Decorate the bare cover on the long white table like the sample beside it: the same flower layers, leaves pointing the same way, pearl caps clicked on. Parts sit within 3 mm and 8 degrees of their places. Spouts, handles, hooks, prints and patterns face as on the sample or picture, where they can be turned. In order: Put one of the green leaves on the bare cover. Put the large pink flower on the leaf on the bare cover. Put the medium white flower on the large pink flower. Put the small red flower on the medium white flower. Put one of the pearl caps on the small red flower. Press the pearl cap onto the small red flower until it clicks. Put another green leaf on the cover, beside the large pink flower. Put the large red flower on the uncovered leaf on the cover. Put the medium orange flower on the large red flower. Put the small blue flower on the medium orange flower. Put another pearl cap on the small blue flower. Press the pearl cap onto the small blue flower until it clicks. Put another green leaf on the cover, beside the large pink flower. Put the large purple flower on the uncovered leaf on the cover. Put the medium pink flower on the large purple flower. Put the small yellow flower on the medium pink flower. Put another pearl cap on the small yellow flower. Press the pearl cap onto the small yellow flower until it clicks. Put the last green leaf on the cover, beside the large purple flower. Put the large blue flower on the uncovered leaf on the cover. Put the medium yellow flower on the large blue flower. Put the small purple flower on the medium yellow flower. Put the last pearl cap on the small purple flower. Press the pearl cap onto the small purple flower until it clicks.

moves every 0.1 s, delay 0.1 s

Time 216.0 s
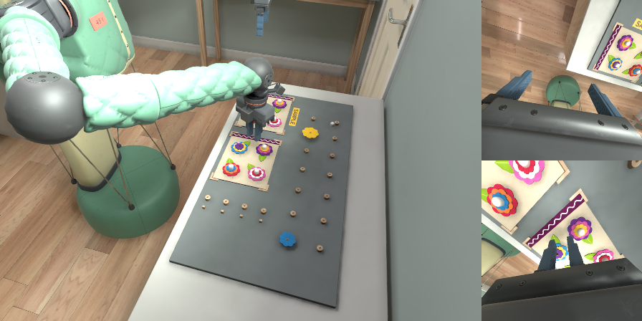C546 R513678437499600500571500430022e418588356 L520641544500600500479500402110e490600665

R552498521500508499500
R552497521500508499500
R552498521500508499500
R552499521500508499500
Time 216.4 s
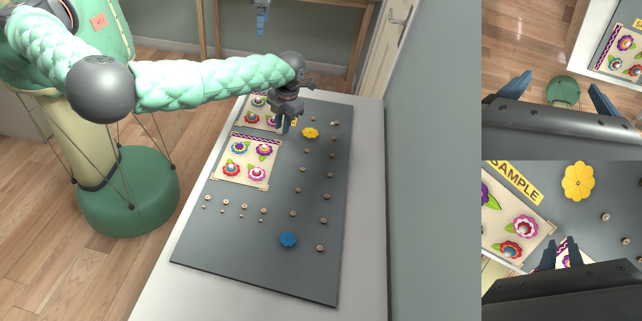C546 R538678447499600500561501421022e441588372 L520641544500600500479500402110e490600665

R553499520500508499500e545507543
R553498519499508499500
R553498520499508499500
R550499519500507499500
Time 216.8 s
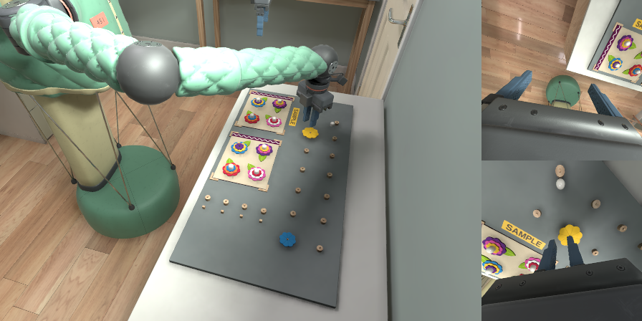C546 R561678455499600500552500414022e457589389 L520641544500600500479500402110e490600665

R545500517500508499500
R536502513500508499500
R522504507500508499500
R510505503500507499500
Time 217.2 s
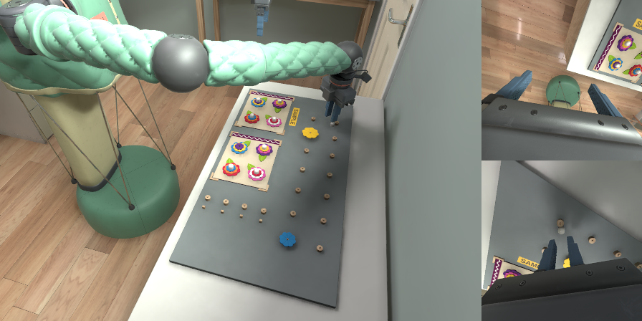C546 R576679461499600500542500409022e467593402 L520641544500600500479500402110e490599665

R503505500500506499500
R500504499
R499502499500502500500
hold
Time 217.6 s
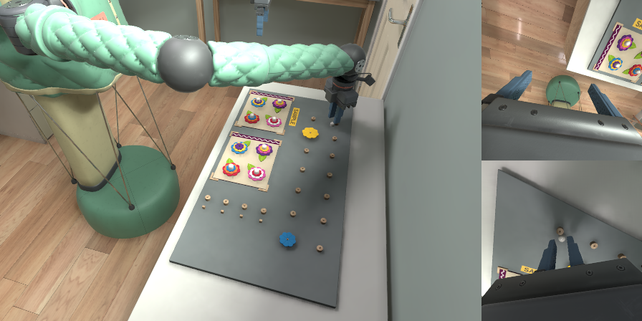C546 R577681462500600500536500407022e468595404 L520641544500600500479500402110e490599666

hold
hold
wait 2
R498498498
R498498497
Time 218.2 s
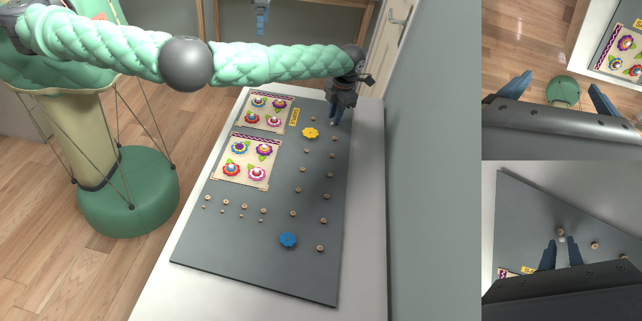C546 R577681462500600500536500407022e468595404 L520641544500600500479500402110e490599666

R498498497
hold
hold
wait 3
R499503500
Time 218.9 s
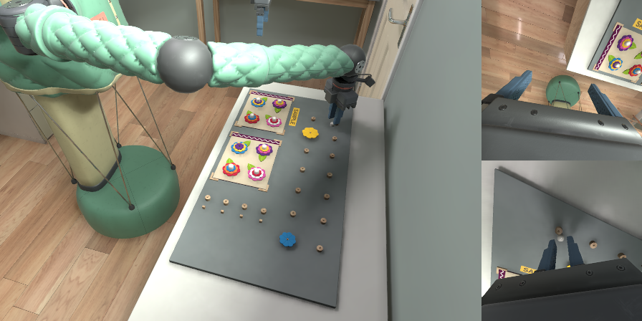C546 R577681461500600500536500407022e467595403 L520641544500600500479500402110e490599666

R499507501
R499509501
R499507500
R499505499
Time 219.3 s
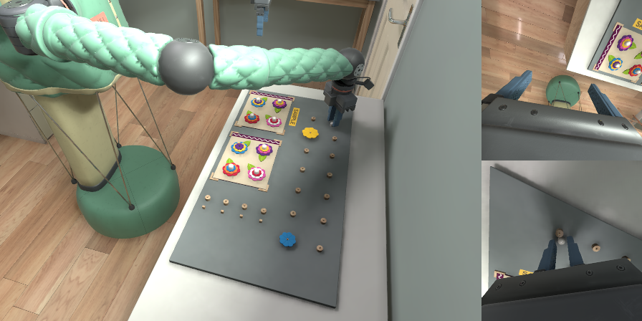C546 R577684462500600500536500407022e468596404 L520641544500600500479500402110e490599666

R499502499
R499500500
R498499500500500499478
hold
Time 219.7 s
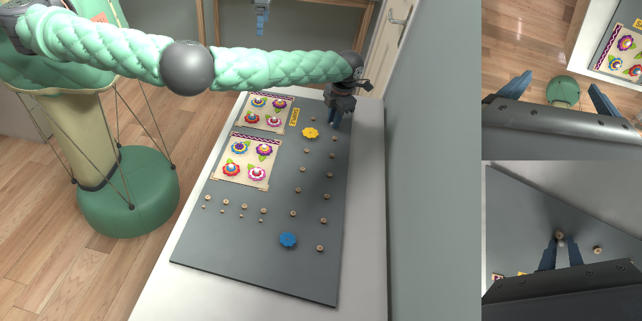C546 R577686462500600500536500407022e468597404 L520641544500600500479500402110e490599666

R499498499500500500500
hold
hold
R499496499
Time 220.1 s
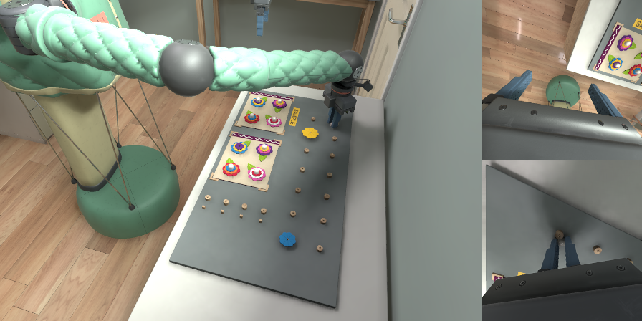C546 R577686462500600500536500407013e468597404 L520641544500600500479500402110e490599666

R498493499
R498488499
R498485499
R494484498
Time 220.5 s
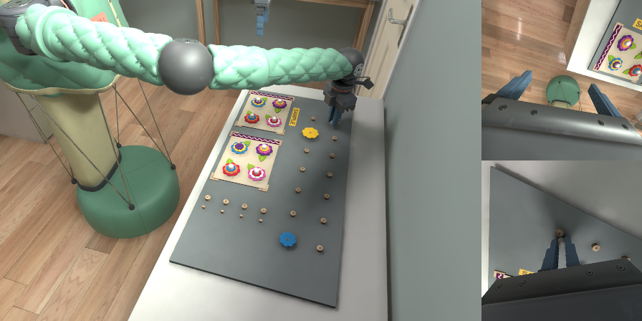C546 R577682461500600500536500407013e468595403 L520641544500600500479500402110e490599666

R487485495e498495497
R475487490e491494486
R464491485e483494476
R454494481
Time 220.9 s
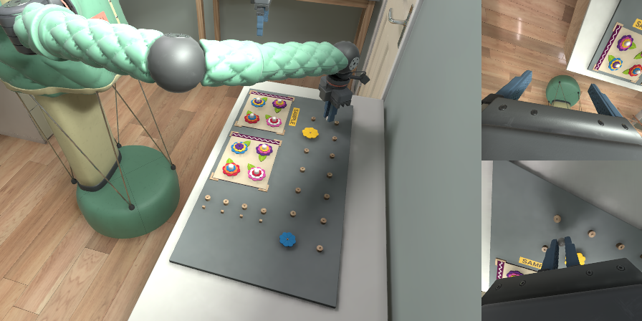C546 R568678458500600500536499407013e461590394 L520641544500600500479500402110e490599665

R448497479
R446499479
R446499478
R446499478e468499468
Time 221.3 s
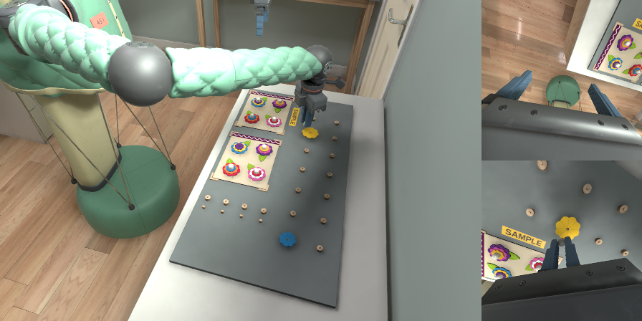C546 R547677449501600500536500407013e447587378 L520641544500600500479500402110e490600666

R446499478e467498470
R446499479e466501471
R446499479e464502472
R447498479
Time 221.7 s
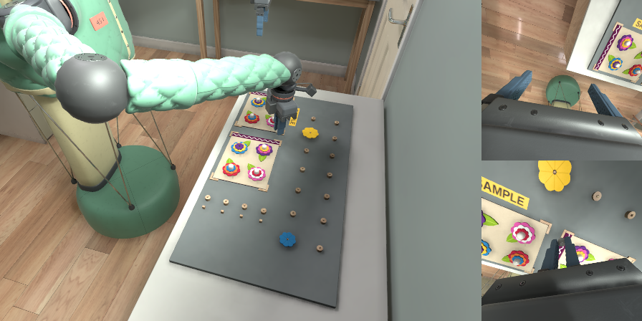C546 R527677441501600500536500407013e434585367 L520641544500600500479500402110e490599666

R446499479
R448500480
R453500482e465505480
R465501487e477504488
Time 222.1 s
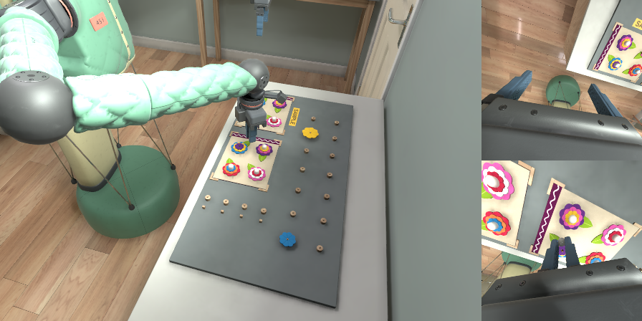C546 R503677432501600500536500407013e411587352 L520641544500600500479500402110e490600666

R476501491e486504493
R488502496
R495500499
hold
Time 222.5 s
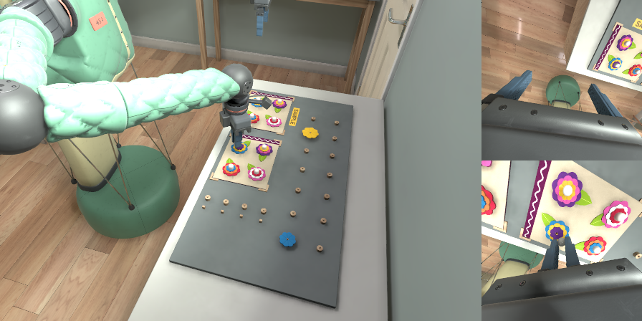C546 R497678429500600500536500407013e405587349 L520641544500600500479500402110e490600665

hold
hold
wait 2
R500499502
hold
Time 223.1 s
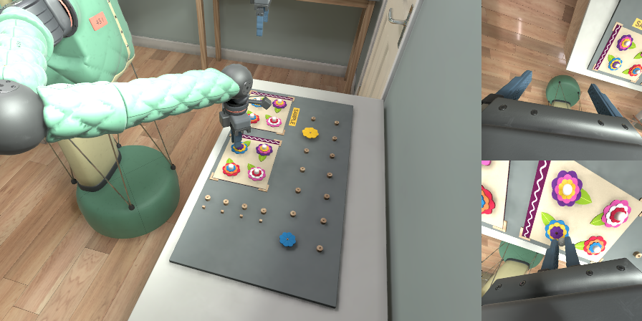C546 R497678429500600500536500407013e405587349 L520641544500600500479500402110e490600665

R500499502
hold
hold
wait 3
R501500503
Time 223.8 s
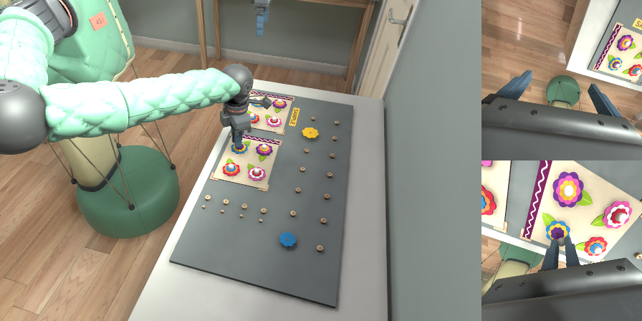C546 R497678429500600500536500407013e405587349 L520641544500600500479500402110e490600665

R503501506
R504503507
R503505506
R501505504
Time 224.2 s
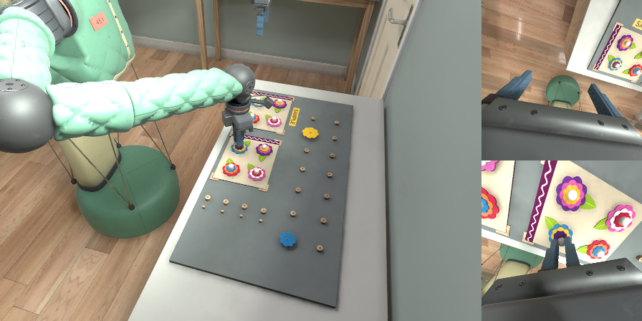C546 R499680432500600500536500407013e408588351 L520641544500600500479500402110e490600665

R500503502
R499502501
R499501501
R499501501
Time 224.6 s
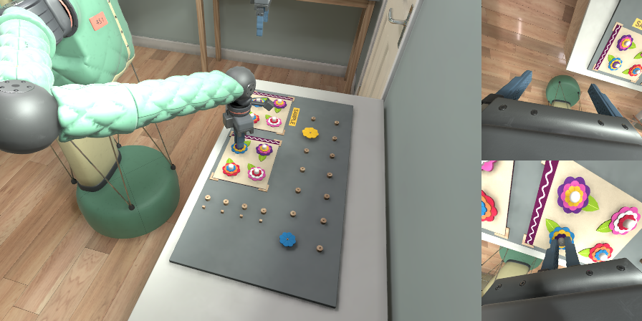C546 R499682432500600500536500407013e409589351 L520641544500600500479500402110e490600665

R499502501
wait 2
R499500501
R499499501500500500510
R499499501500500500506
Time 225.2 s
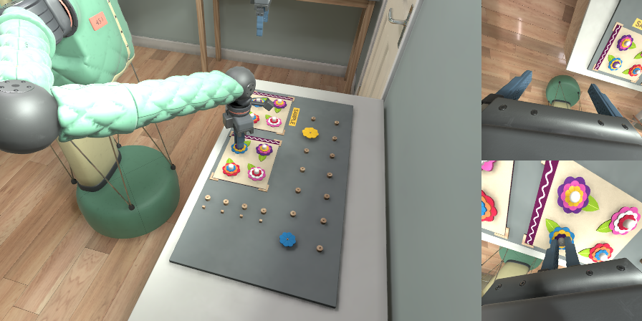C546 R499682432500600500536500407013e409589351 L520641544500600500479500402110e490600665

hold
hold
R499497501
R500495501
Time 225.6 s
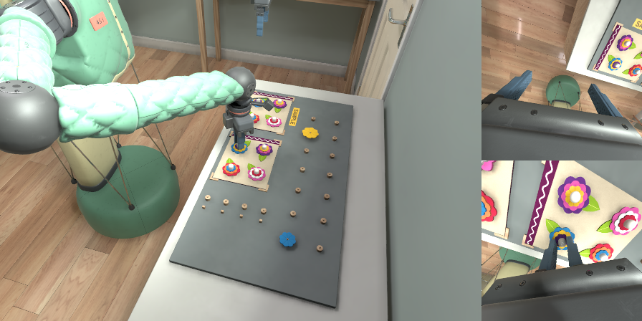C546 R499682432500600500536500407019e409589351 L520641544500600500479500402110e490600665

R500493501
R500492501
R499491500
hold
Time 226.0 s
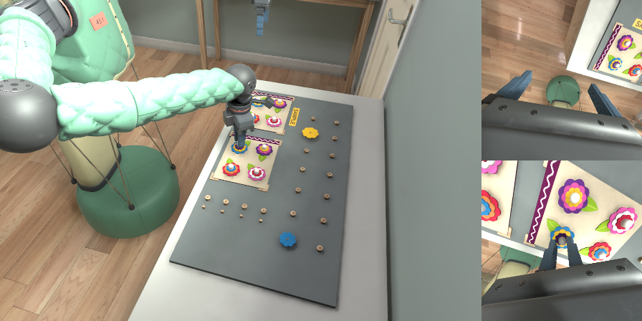C546 R499679432500600500536500407019e409588351 L520641544500600500479500402110e490600665

hold
R499499501
R499499501500500500481
hold
hold
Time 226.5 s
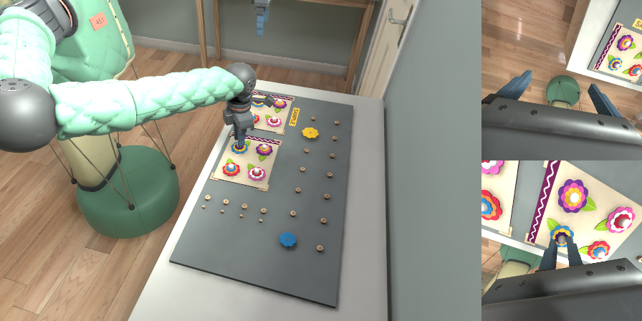C546 R499679432500600500536500407018e409588351 L520641544500600500479500402110e490600665

hold
R499499501
R499502501
R499505501
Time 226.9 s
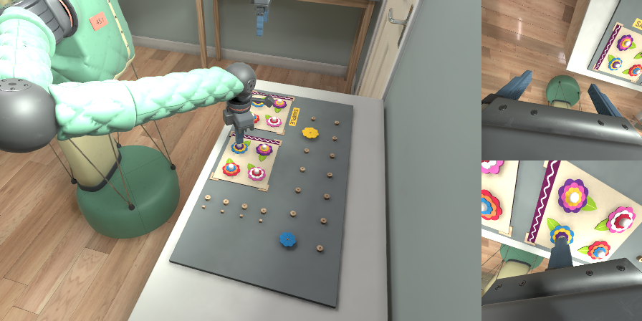C546 R499679432500600500536500407000e409588351 L520641544500600500479500402110e490600665

R499507500e507502503
R499509500e510502505
R499513500
R499516500
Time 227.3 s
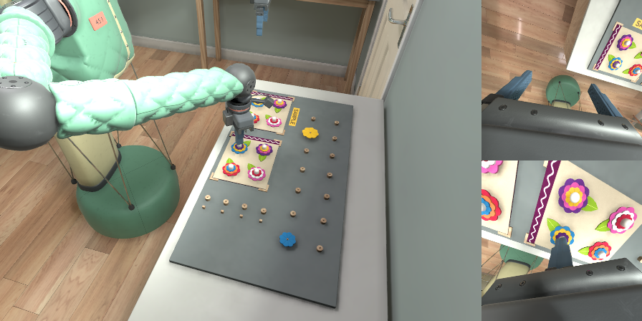C546 R499680432501600500536499407000e409587351 L519640544500600500479500402110e490599665

R499518500
R499519500
hold
hold
R499512500
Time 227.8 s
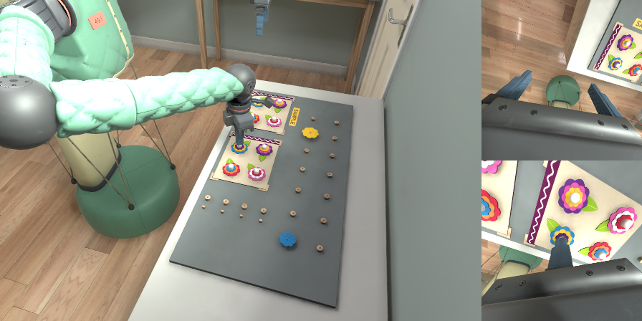C546 R499680432500600499536499407000e410588351 L520641544500600500479500402110e490600665

R499506500
R499502500
R499500501
R499499501
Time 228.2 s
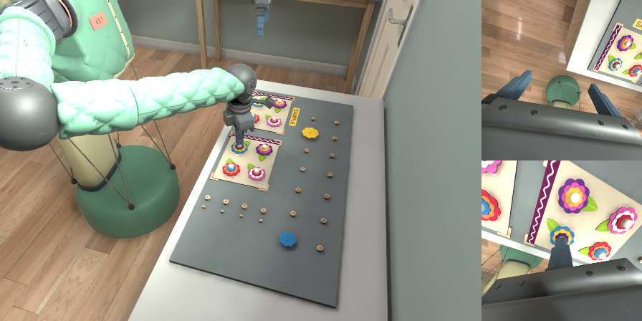C546 R499680432499600500536500407000e409588351 L520641544500600500479500402110e490600665

hold
hold
hold
R499498501
R499497501
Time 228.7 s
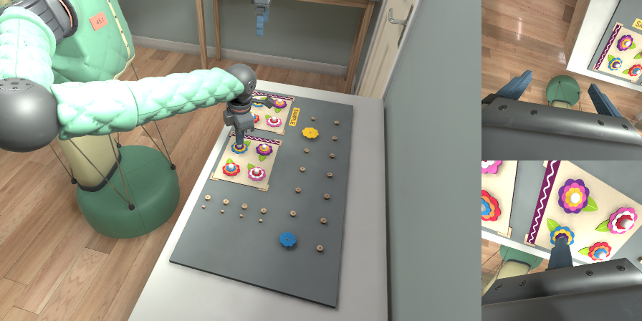C546 R499680432500600500536500407000e409588351 L520641544500600500479500402110e490599665

R499494501
R499493501
R499493501
R500493501500500500540
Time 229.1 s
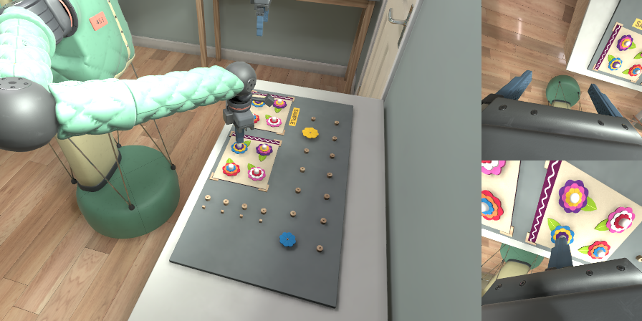C546 R499678432500600500536500407000e409587351 L520641544500600500479500402110e490599665

R505489499500500500540
R510483498500500500540
R517474496500500500540e512490508
R522466495500500500540e513486509
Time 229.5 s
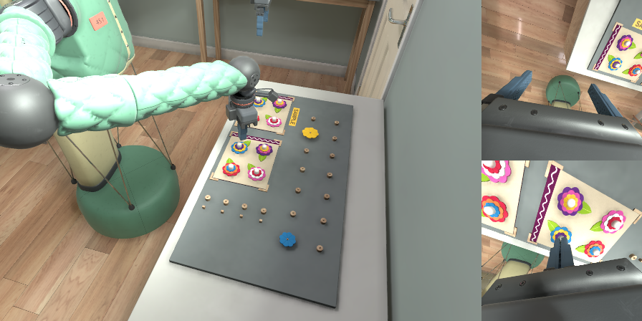C546 R502673432500600500536500407012e409586351 L520641544500600500479500402110e490599665

R525460494500500500540e514485510
R526459494500500500540e516488511
R525461494500500500540e515487511
R524464495500500499529
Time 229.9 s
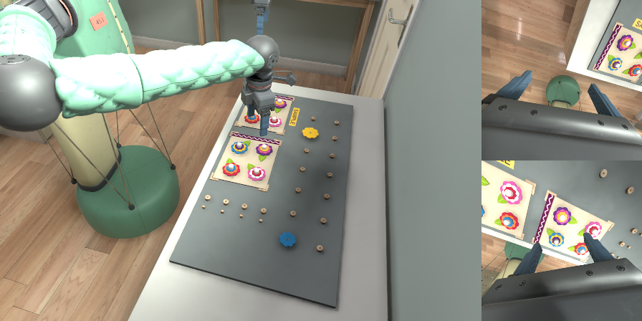C546 R514656429500600500536501407102e413578355 L520641544500600500479500402110e490600665

R519470496
R511481498
R505490498
R501495499
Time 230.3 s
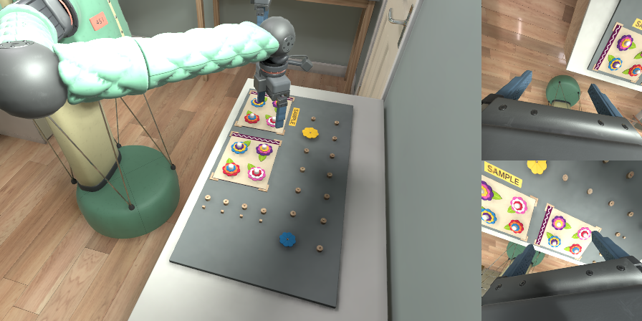C546 R520647427500600500536500407110e415575357 L520641544500600500479500402110e490600665

hold
hold
hold
hold
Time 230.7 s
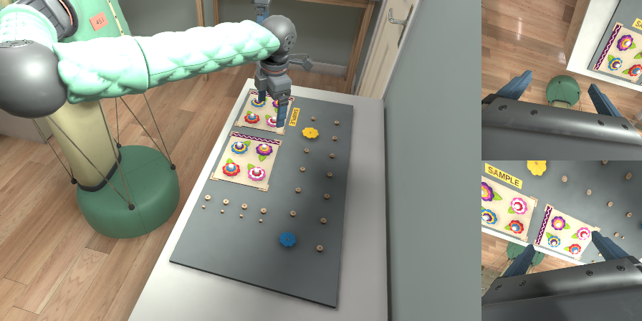C546 R520647427500600500536500407110e415575357 L520641544500600500479500402110e490600665

hold
hold
hold
hold
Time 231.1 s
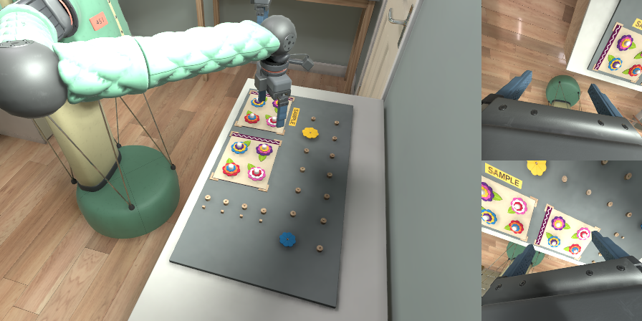C546 R520647427500600500536500407110e415575357 L520641544500600500479500402110e490600665

done
